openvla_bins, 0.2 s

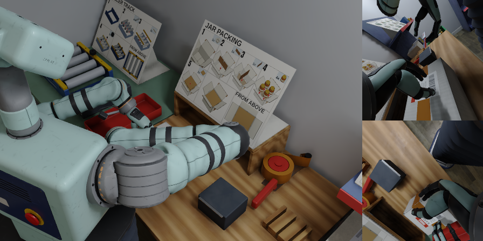R -48 122 1162, 73 -13 67, -28 84 47, 32, tips 12 17 105, 18 62 105, 3 62 105. L -119 64 1295, 15 79 60, -85 -20 48, 32, tips 14 -14 105, 18 -59 105, 4 -59 105. Base. Camera 1084, 0 -74 -68

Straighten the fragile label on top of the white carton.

128 128 128 128 128 128 113 128 128 128 128 128 128 128 128 128 106 102 132 128 128 128 117 127 126 128 128 128 128 128 128 128 128 128 128
